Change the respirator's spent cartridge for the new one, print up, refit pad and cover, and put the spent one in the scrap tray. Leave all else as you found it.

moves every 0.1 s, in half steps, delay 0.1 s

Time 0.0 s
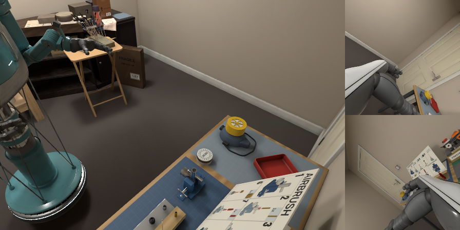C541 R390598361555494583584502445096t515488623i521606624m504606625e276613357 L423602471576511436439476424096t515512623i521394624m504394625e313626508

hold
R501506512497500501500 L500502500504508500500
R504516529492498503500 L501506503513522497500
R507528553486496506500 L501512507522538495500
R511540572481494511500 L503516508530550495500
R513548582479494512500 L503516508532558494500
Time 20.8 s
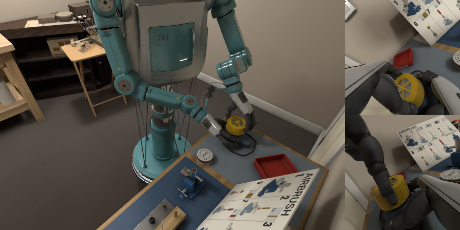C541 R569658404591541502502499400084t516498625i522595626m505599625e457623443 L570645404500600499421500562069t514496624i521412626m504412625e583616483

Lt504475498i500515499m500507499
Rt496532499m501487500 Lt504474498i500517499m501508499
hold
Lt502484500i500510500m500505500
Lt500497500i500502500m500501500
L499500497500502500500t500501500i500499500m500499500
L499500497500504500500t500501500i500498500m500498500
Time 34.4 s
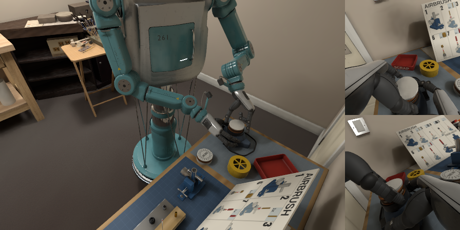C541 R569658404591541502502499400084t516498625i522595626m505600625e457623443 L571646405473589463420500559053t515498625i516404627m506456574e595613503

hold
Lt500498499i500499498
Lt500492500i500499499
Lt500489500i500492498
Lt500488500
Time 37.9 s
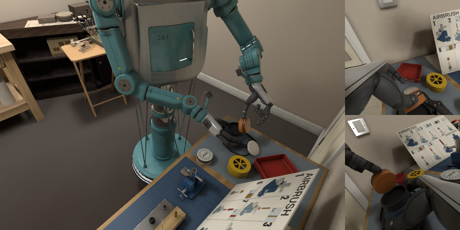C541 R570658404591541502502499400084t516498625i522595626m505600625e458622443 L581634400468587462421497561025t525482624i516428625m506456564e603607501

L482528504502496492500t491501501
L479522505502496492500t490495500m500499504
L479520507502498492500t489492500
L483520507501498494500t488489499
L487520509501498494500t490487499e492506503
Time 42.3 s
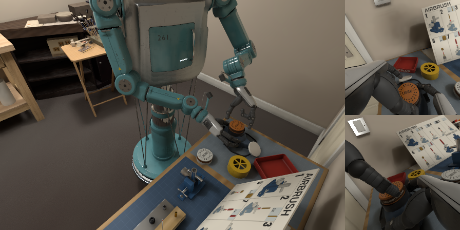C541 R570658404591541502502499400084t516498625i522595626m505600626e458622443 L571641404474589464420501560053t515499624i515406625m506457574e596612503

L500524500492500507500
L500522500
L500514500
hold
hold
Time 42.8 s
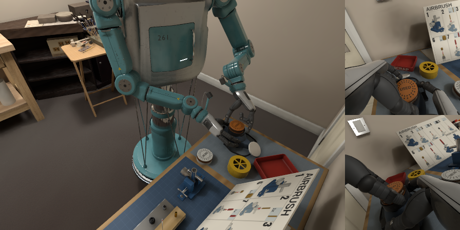C541 R570658404591541502502499400084t516499625i522595626m505600626e458622443 L571646404470586460420500560053t515499624i515406625m506457574e596613506

hold
Lt500494500i500506500
Lt500489500i500511500
Lt500488500i500512500
Lt500489500i500512500
Lt500498500i500503500
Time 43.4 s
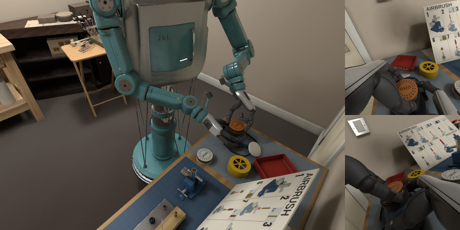C541 R570658404591541502502499400084t516499625i522595626m505600626e458622443 L571646404470586460420500560036t515489624i515418625m506457574e596613506

Lt501493500i501507500m500500498
Lt501487499i501513499m500500497
Lt501484498i501515498
L500492500t501483498i501516498m500500497
L500478500i502517498m500500497
L509466496m500500497
L526462493m500500497
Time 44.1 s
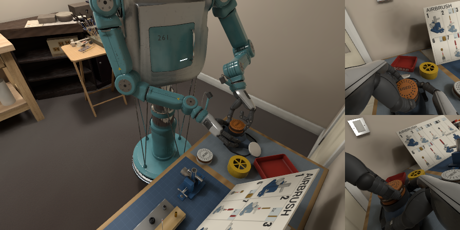C541 R570658404591541502502499400084t516499625i522595626m505600626e458622443 L571643404470586460420500560034t515487625i515420626m506457569e597612505

L552472486
L579494477m500500497e539468497
L599508471e539464497
L605514469m500500497e536468495
L602520470e527474491
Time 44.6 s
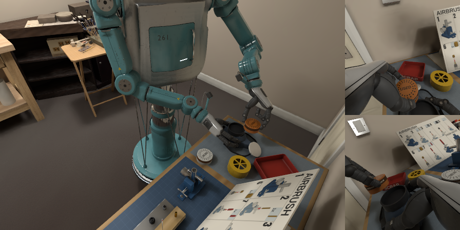C541 R570658404591541502502499400084t516498625i522595626m505600626e458622443 L587640400470587460420500560034t515487625i516420626m506457566e604606504

L597532472e517482488
L575550479m500499499e503494486
L541576489e486512488
L513580496e478522491
L501560498
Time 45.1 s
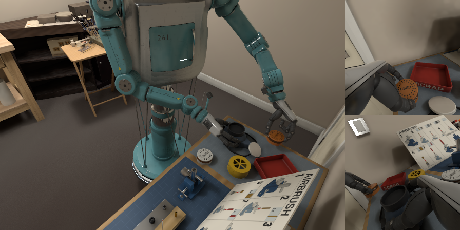C541 R570658404591541502502499400084t516498625i522595626m505600626e458622443 L609651393470586460420500560034t515487625i516420626m506456563e607603500

L498532499
L499512502
hold
hold
hold
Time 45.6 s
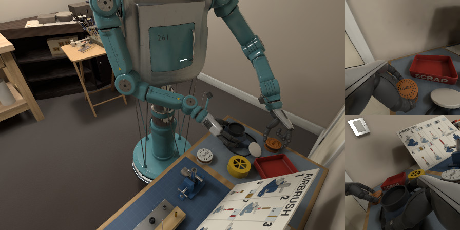C541 R570658404591541502502499400084t516498625i522595626m505600626e458622443 L609660393470586460420500560034t515487625i516420626m506456563e604605499

Lt501491499i500508499
Lt500501500i500501500
Rt498531499m500486500 Li500499500
Lt500502500i501499500
Lt500502500i500498500
Lt500502500i500497500
Lt500508500i500492500m500501504
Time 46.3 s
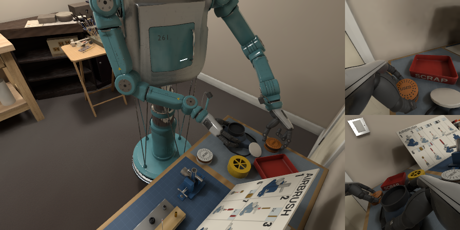C541 R570658404591541502502499400084t516498625i522595626m505600626e458622443 L609660393470586460420500560039t515490625i516417626m506456563e604605500

Lt500512500i500487500m500501507
Lt500514500i500486500m500501507
Lm500500506
Lm500500504
Lm500500503
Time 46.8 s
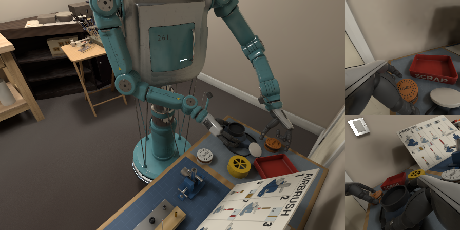C541 R570658404591541502502499400084t516498625i522595626m505600626e458622443 L609660393470586460420500560061t515505625i516401626m506457571e604605500

L500488500
L500464500
L487444496
L462434490503500499500
L432440484504500497500
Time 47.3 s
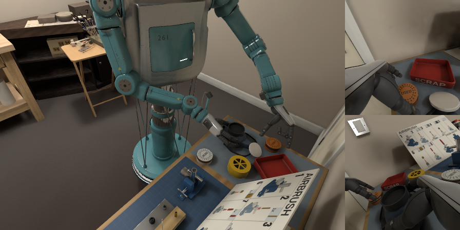C541 R570658404591541502502499400084t516498625i522595626m505600625e458622443 L608653393470586460420500560062t515506625i516401626m506457574e606604500

L403454479507500495500e477516462
L389468476507500495500e463522448
L385478474507500495500e452526440
L384486473507500495500e443526436
L382492472507500495500e435522434
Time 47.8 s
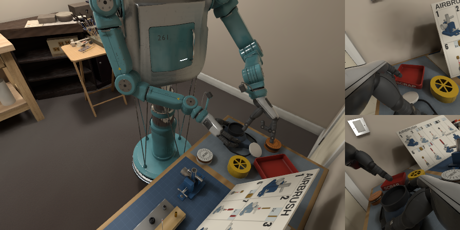C541 R570658404591541502502499400084t516498625i522595626m505600626e458622443 L583642388474590464420500559062t515506625i516401626m506457574e598608489

L382498472507500495500e428518433
L384504473507500495500e422514437
L385512474507500495500e420510440
L387522475506500496500e418504446
L408532479506500496500
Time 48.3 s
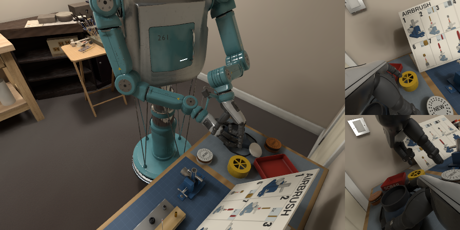C541 R570658404591541502502499400084t516498625i522595626m505600626e458622443 L552642381479593470419501559062t515506625i516401626m506457574e578613472

L442538487
L471532495
hold
hold
hold
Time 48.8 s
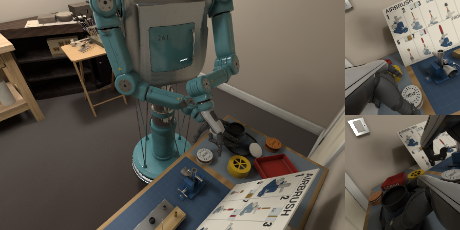C541 R570658404591541502502499400084t516498625i522595626m505600626e458622443 L537649378481594473419500559062t515506625i516401626m506457574e567614467

hold
hold
Le521486486
Le538472474
L501500498e542464470
Le538462468
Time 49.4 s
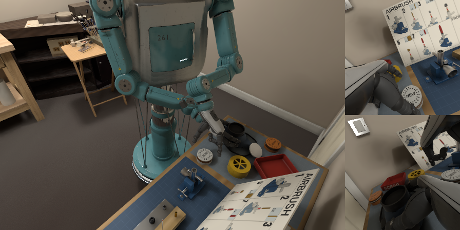C541 R570658404591541502502499400084t516498625i522595626m505600626e458622443 L537649378481594472419501559062t515506625i516401626m506457574e571611465

L500502500t500499500i500501500e534462468
L499518497t500496500i500504500e516476481
L498538495e495496493
L496544496t500496500i500504500
L496542498t499497500i499503500
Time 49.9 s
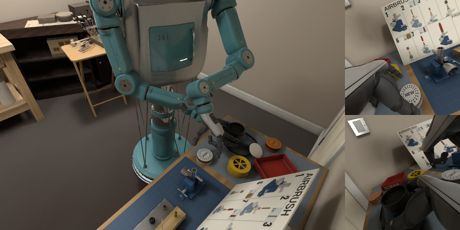C541 R570658404591541502502499400084t516498625i522595626m505600626e458622443 L537653377481594473419500559057t515502625i516404626m506457574e576604459

L500526500t500495501i500505501
L500510500t500501500i499500500
Lt500497500i500503500
Lt500488500i500512500m500500498
Lt501476499i501524499m500500497
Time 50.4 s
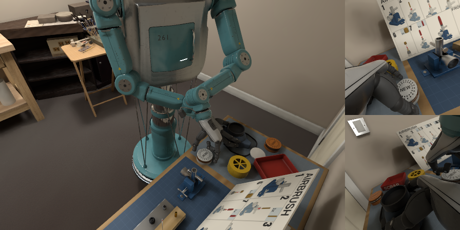C541 R570658404591541502502499400084t516498625i522595626m505600626e458622443 L537659377480594473419500559051t515498625i515409626m506457574e575606460

Lt500503499i500497499m500500501
Lt500504499i500498499
Lt500497499i501505499m500500501
Lt500487499i501516498m500500497
Lt500499500i500501500m500499500
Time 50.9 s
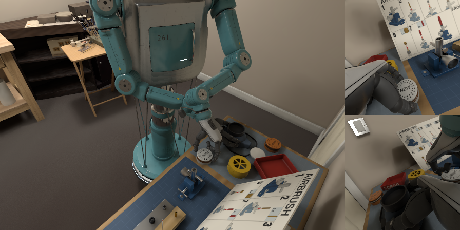C541 R570658404591541502502499400084t516498625i522595626m505600626e458622443 L537659377480594473419500559040t515492624i515417625m506457574e574606459

Lt500497500i500502500
Lt500491500i500508500m500500501
Lt501484498i501515498m500500497
Lt501483498i501516497
L500482500t501483498i501517497m500500497
L500460500t501483498m500500497
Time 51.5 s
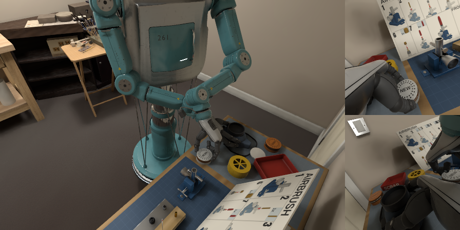C541 R570658404591541502502499400084t516498625i522595626m505600626e458622443 L537659377480594473419500559035t515488624i515421625m506456571e574606459

L504434502m500500497
L506416505m500500497e527476487
L526418520
L548434538m500500497
L566456551
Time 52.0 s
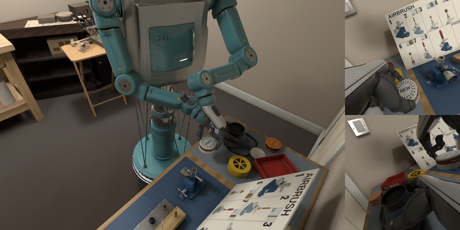C541 R570658404591541502502499400084t516498625i522595626m505600626e458623443 L539642379480594472419500559035t515488624i515421625m506456567e581601458

L574474557e573490552
L578482559m500499498e573486559
L577484561e571482564
L577486561e568480570
L576488558e563476571
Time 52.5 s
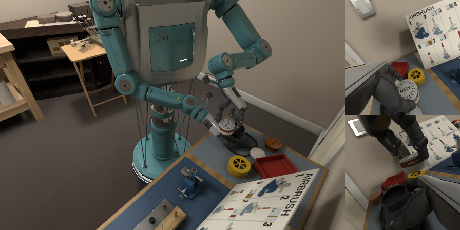C541 R570658404591541502502499400084t516498625i522595626m505600626e458622443 L559634394480594472419501559035t515488624i515421625m506455564e600598473

L556508544
L532530525
L513542511
L505542503
L502528501
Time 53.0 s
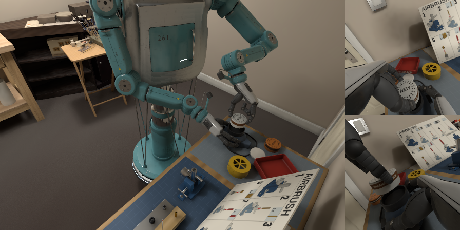C541 R570658404591541502502499400084t516498625i522595626m505600626e458623443 L571639404480594473420500559035t515488624i515421625m506455563e609597487

hold
hold
hold
L499502497
L500506496
L502508496
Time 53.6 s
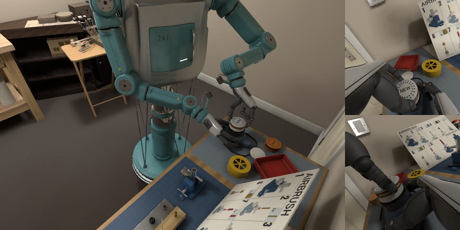C541 R570658404591541502502499400084t516498625i522595626m505600626e458623443 L571642404480594473419500559035t515488624i515421625m506455563e609597487

L502510496
L501512498
L500512500
L500512500
R500500500 L500500500
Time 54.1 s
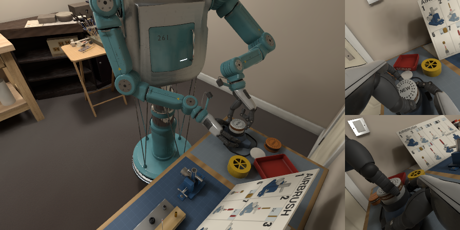C541 R570658404591541502502499400084t516499625i522595626m505600626e458623443 L571643403480594472419501559035t515489624i515422625m506455563e608598487

hold
hold
Lt500482498
R500502500
hold
